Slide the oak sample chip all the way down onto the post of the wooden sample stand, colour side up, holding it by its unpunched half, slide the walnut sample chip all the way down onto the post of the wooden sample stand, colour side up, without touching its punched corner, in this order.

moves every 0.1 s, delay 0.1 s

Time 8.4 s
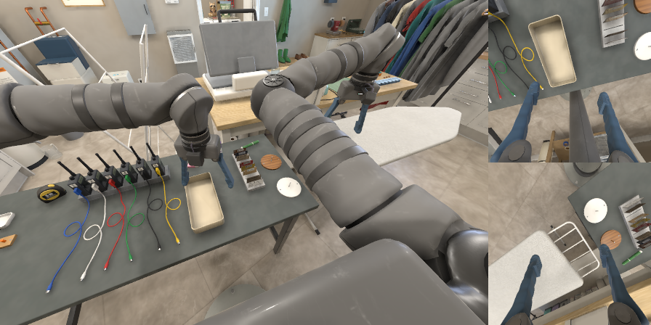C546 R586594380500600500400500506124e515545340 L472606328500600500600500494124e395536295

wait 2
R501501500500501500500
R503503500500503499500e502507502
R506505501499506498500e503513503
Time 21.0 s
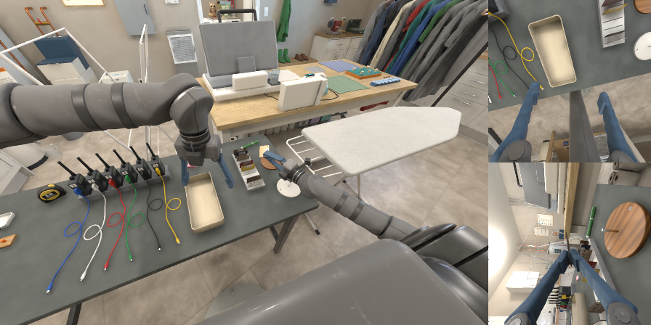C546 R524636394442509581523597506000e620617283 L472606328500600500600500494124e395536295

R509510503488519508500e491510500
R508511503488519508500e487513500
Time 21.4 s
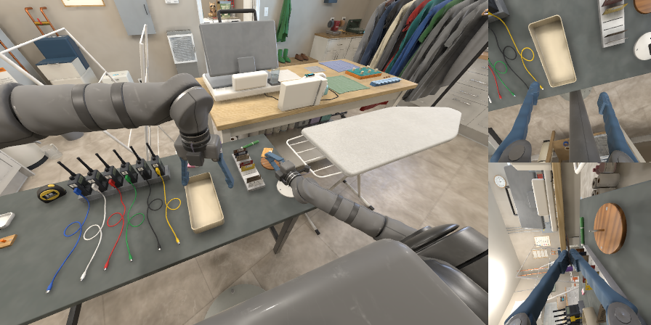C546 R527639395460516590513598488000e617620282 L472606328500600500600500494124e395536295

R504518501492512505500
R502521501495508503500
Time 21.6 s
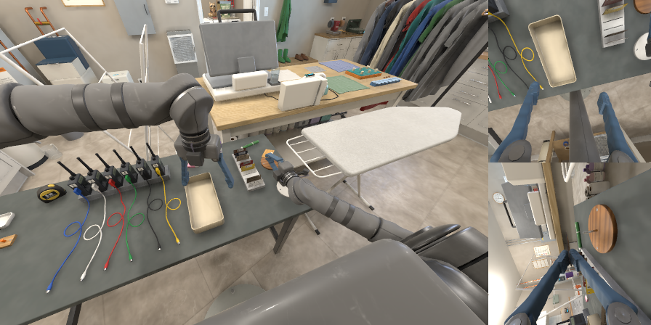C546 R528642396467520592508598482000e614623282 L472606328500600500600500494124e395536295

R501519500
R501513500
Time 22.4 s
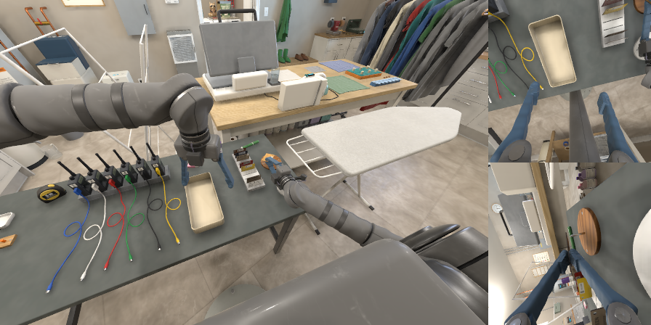C546 R528647396470521593507598480000e611626280 L472606328500600500600500494124e395536295

R497504501
R497505501
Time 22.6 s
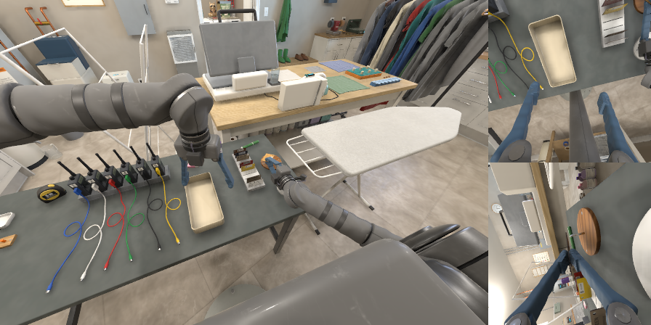C546 R528648396470521593507598480000e610627280 L472606328500600500600500494124e395536295

R498505500
R499505500
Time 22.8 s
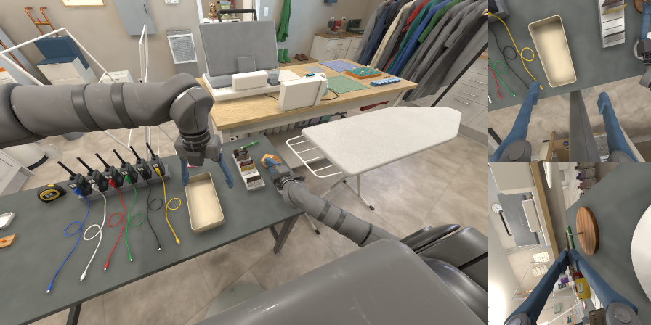C546 R528648396470521593507598480000e610627280 L472606328500600500600500494124e395536295

R500505500
R500505500
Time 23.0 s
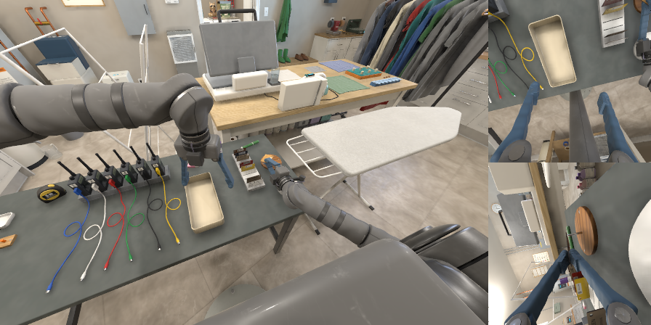C546 R527649396470521593507598480000e609628280 L472606328500600500600500494124e395536295

R500505500499500500500
R500506500
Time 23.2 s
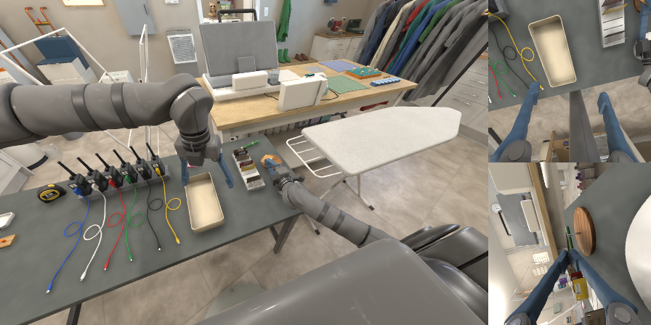C546 R528650396470521593507598480000e609628279 L472606328500600500600500494124e395536295

R500507500498500499500
R500508500498500499500
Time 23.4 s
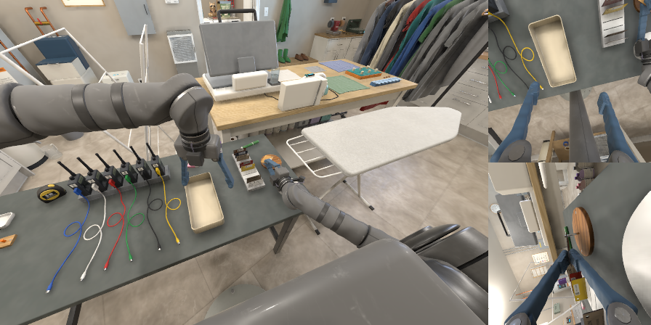C546 R528651396470522593507597479000e609628279 L472606328500600500600500494124e395536295

R500508500497500499500
R500509500497500499500
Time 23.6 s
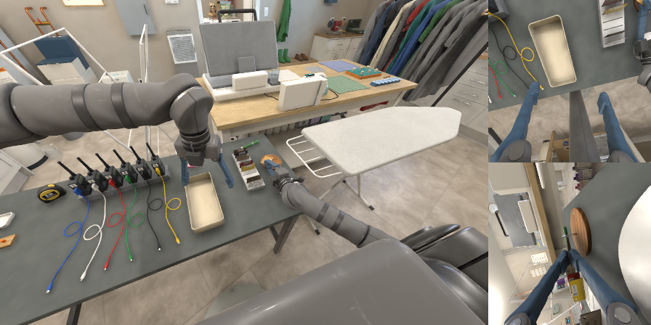C546 R528653396470524592507597477000e609628280 L472606328500600500600500494124e395536295

R500508500497500499500
R500506500
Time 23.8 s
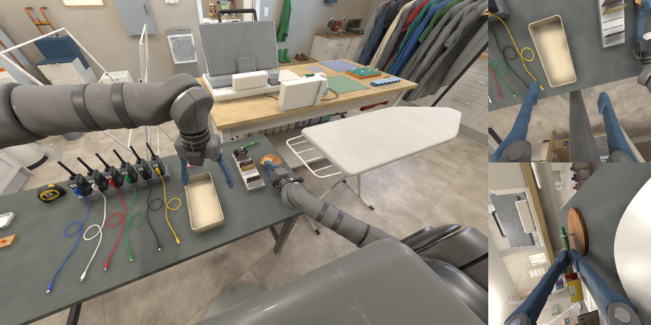C546 R527654396470525592508597476000e609628281 L472606328500600500600500494124e395536295

hold
hold
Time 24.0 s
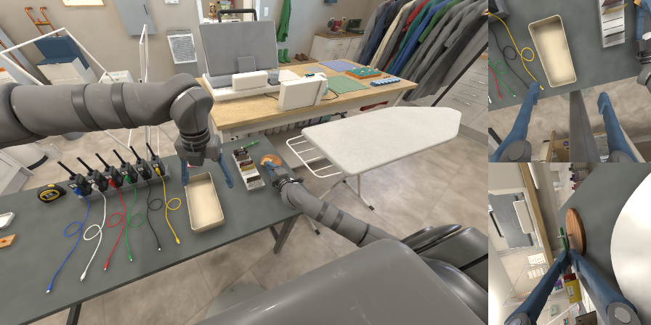C546 R527655396470526592508596475000e609627281 L472606328500600500600500494124e395536295

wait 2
R500500500500500500510
R500500500500500500503
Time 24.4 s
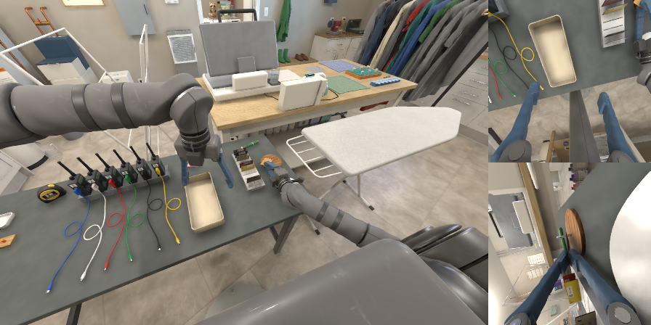C546 R527655396470526592508596475000e609627281 L472606328500600500600500494124e395536295

hold
hold
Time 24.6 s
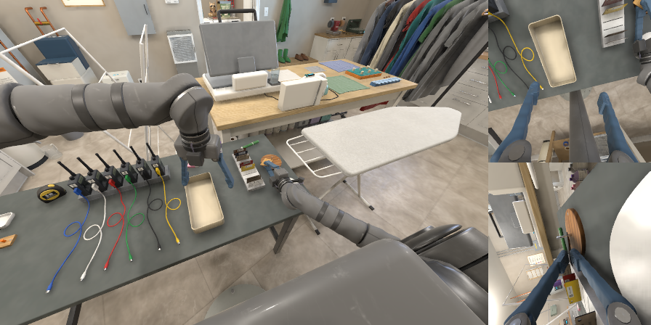C546 R528654396470526592508596475011e609627281 L472606328500600500600500494124e395536295

hold
hold
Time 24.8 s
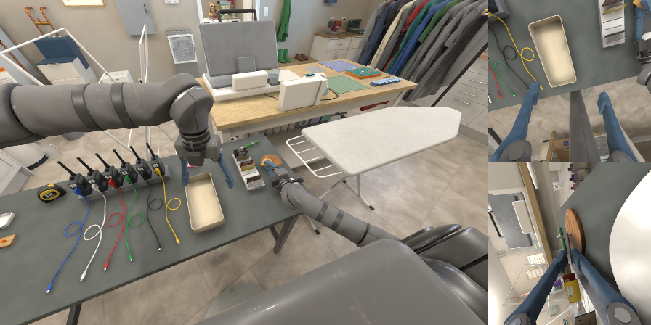C546 R527655396470526592508596475008e609627281 L472606328500600500600500494124e395536295

hold
R503499493
R505499485
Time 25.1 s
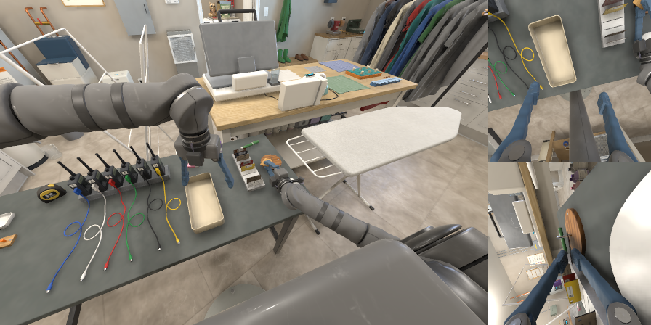C546 R527655396470526592508596475008e609627281 L472606328500600500600500494124e395536295

R508499477
R508496474
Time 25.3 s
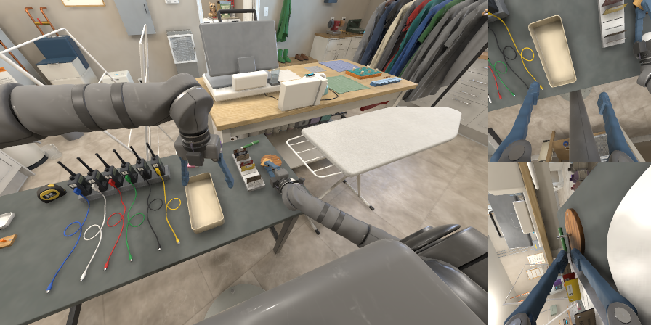C546 R529655393470527592508596475008e611627278 L472606328500600500600500494124e395536295

R506483479500499499500e520485493
R503469487501497498500e523477507
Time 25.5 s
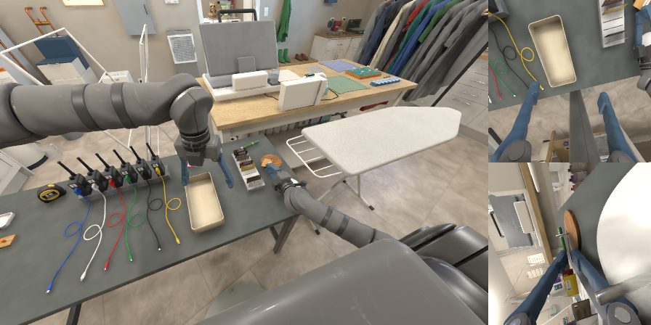C546 R530654389470527592508596475008e614625275 L472606328500600500600500494124e395536295

R498465497503492494500
R493472504505486491500
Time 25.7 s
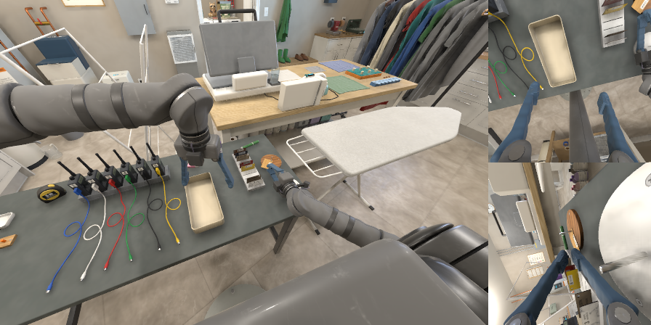C546 R530648387469527591510596475008e618621278 L472606328500600500600500494124e395536295

R489481507506482488500
R488487509507481487500
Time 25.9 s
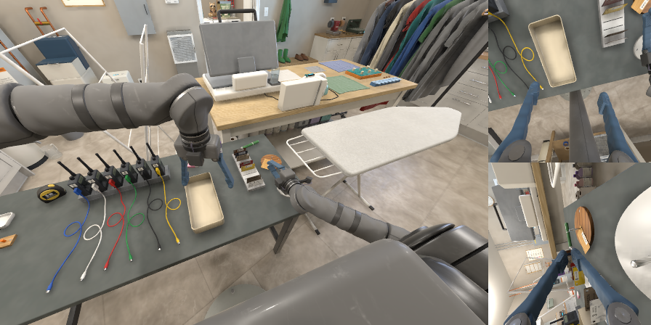C546 R529644387463526589517596479008e622615282 L472606328500600500600500494124e395536295

R488491509507480487500
R489494509507480486500
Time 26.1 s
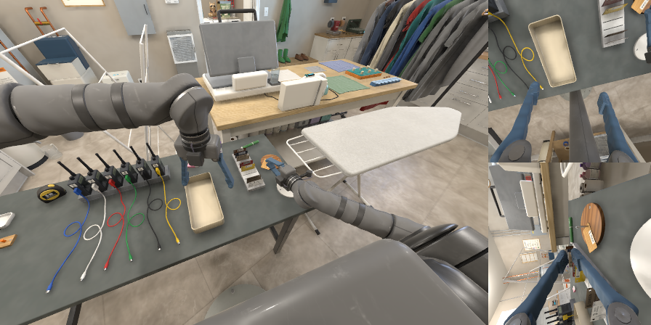C546 R527642389455525586527595486008e624610286 L472606328500600500600500494124e395536295

R489495509507480486500
R489495509507480486500
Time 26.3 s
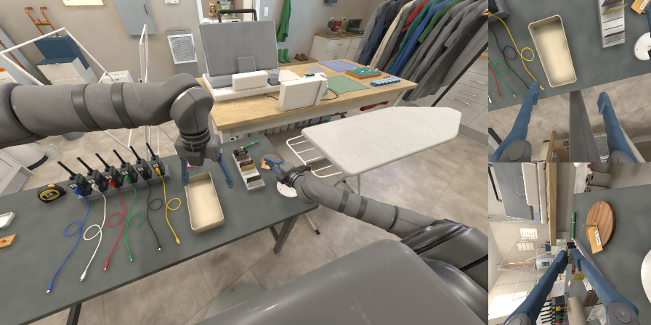C546 R525641390448526581535593493008e626605291 L472606328500600500600500494124e395535295

R488495509507480487500
R489495509507480487500e504464532
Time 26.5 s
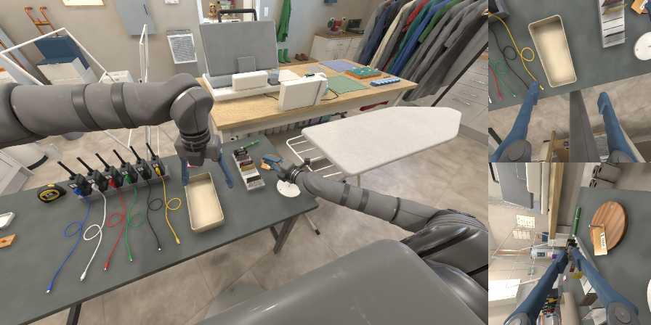C546 R523640392441527576543590501008e626601295 L472606328500600500600500494124e395535295

R489495509507480487500e502461534
R490495509507480486500
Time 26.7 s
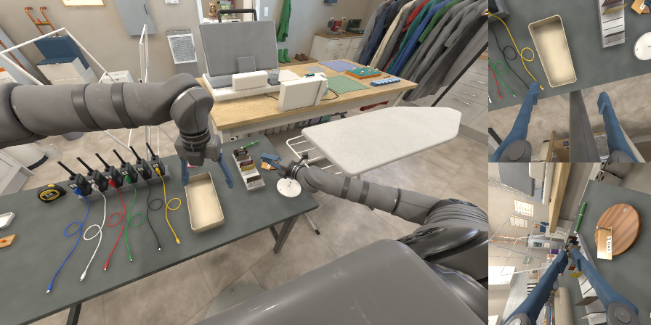C546 R521639393435528570549587511008e627595300 L472606328500600500600500494124e395535295

R490496508507481486500
R491497508506481486500
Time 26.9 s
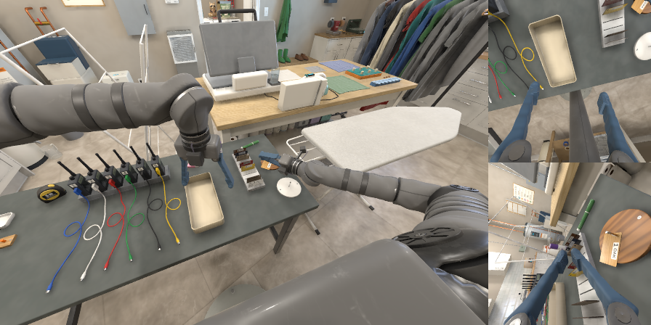C546 R519639395429531564554582520008e626589306 L472606328500600500600500494124e395535295

R491497508506481486500
R491497509507480486500
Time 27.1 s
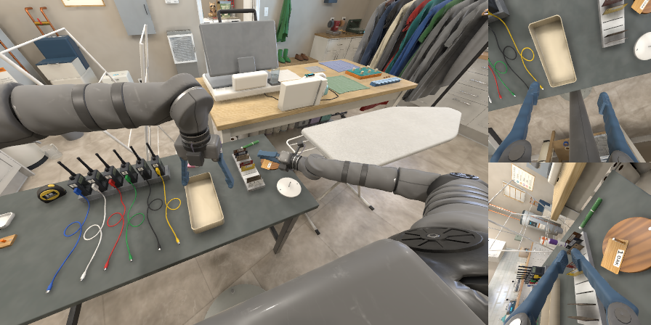C546 R517638396425534557557577529008e625583311 L472606328500600500600500494124e395535295

R491497509507480486500e487471527
R491498509507480486500e485476525
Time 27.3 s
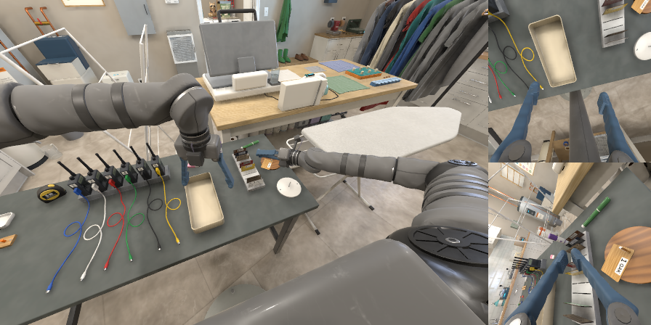C546 R515637398422538550559571539008e623578315 L472606328500600500600500494124e395535295

R491499508507480485500e484480524
R490499508507480485500
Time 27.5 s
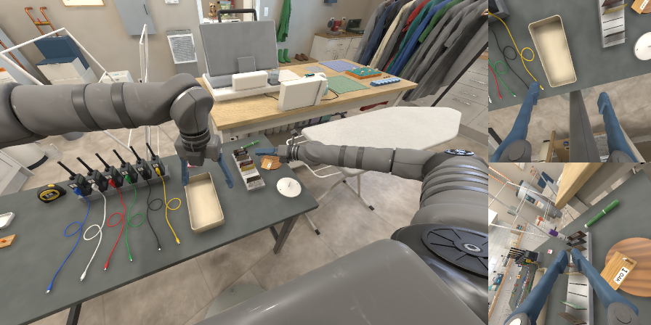C546 R514637399420542543559564548008e620575319 L472606328500600500600500494124e395535295

R491499509506481485500
R490500509506481486500
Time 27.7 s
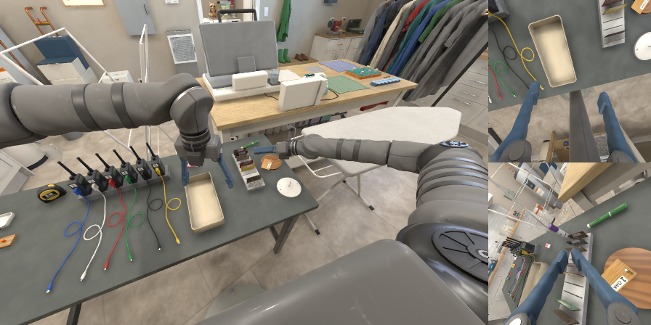C546 R512637400419547536558557558008e617573323 L472606328500600500600500494124e395535295

R491500509507481486500
R490500509507481486500
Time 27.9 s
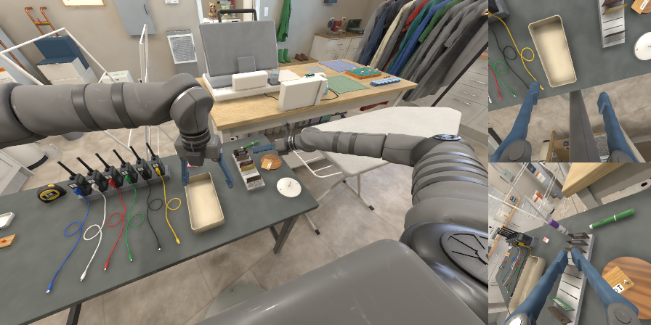C546 R511637402420552529556550566008e614571326 L472606328500600500600500494124e395535295

R490500509507480486500
R490501509507480486500
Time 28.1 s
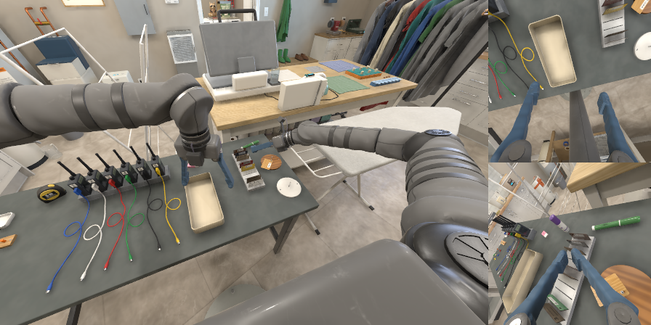C546 R509637403421557522552543574008e610570330 L472606328500600500600500494124e395535295

R491502509507480486500
R491501509507481486500
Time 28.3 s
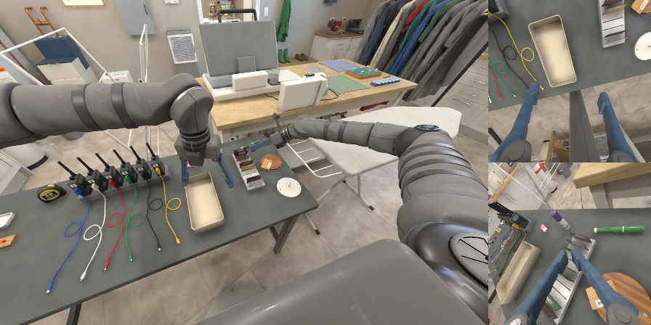C546 R507637405424563515546536581008e605570333 L472606328500600500600500494124e395535295

R491501509507481486500
R491502509507481486500
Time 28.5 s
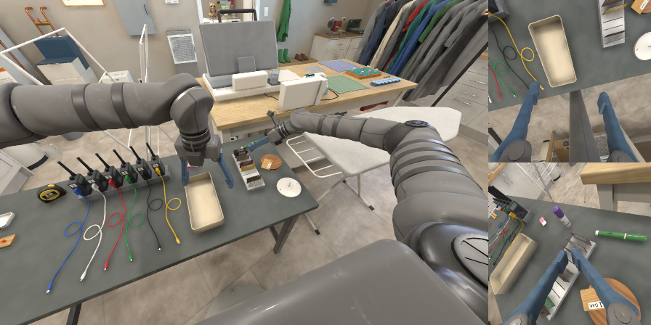C546 R506637406427568510539529587008e600569337 L472606328500600500600500494124e395535295

R491503509507481486500
R491503509507481486500
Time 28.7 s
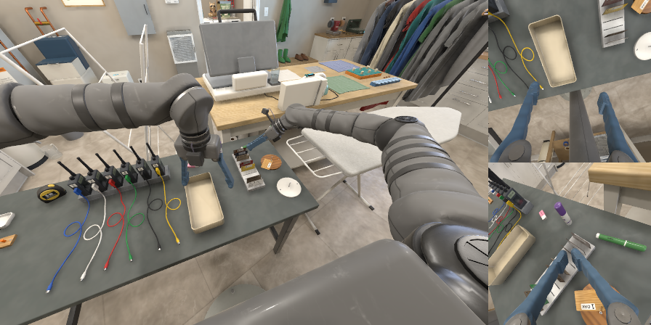C546 R504638408432573505531523592008e594568340 L472606328500600500600500494124e395535295

R491503509507481486500
R491502510508481486500
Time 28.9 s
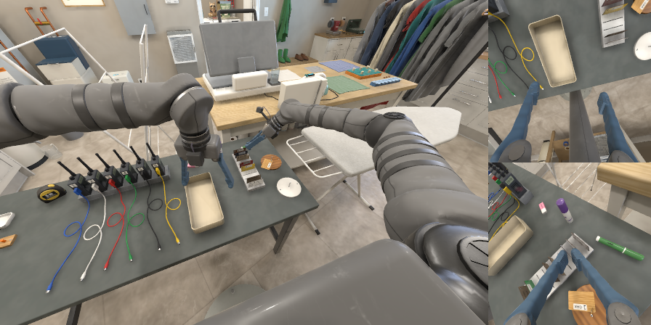C546 R503638409438578501522517596008e588567343 L472606328500600500600500494124e395535295

R491503509508480486500
R491502510508480486500
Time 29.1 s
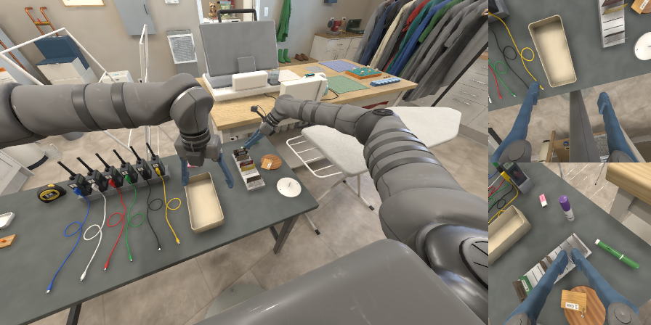C546 R502639411444583497512511599008e582566345 L472606328500600500600500494124e395535295

R491502510507481486500
R492503510507481485500
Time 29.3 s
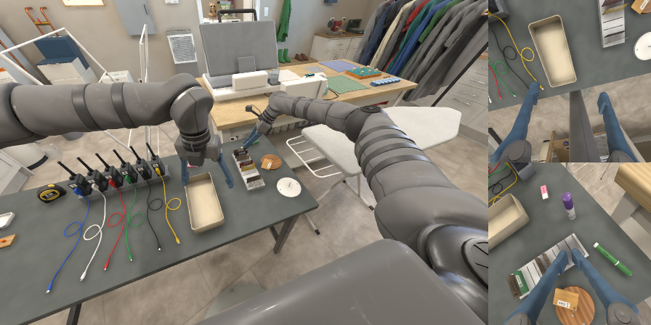C546 R500639412451587495501506600008e574565347 L472606328500600500600500494124e395535295

R492504510507481485500
R492504510508481486500
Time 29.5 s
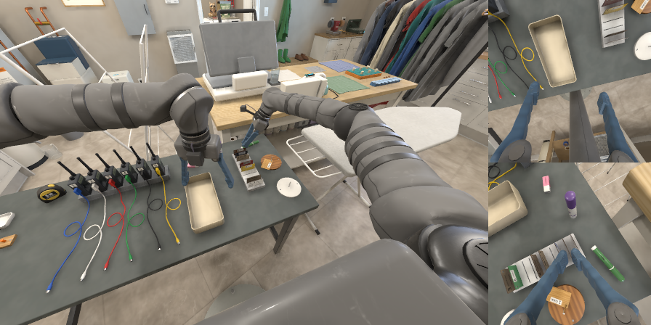C546 R499640414459591494491503600008e567564349 L472606328500600500600500494124e395535295

R492504510507482487500
R493506509507483488500
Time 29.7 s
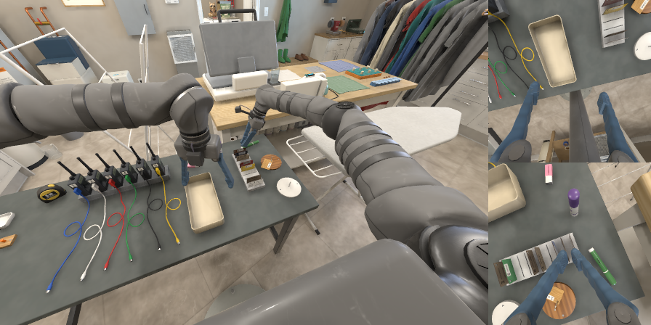C546 R497640416467594493480500598008e559564349 L472606328500600500600500494124e395535295

R495509507505487490500
R497511504
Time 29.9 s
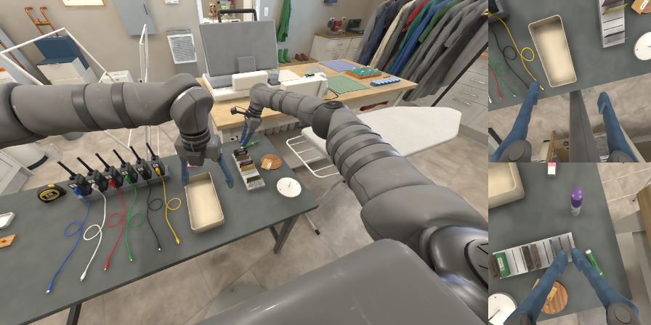C546 R496641417474596494471498596008e553565349 L472606328500600500600500494124e395535295

R499509502
R500505501501499499500
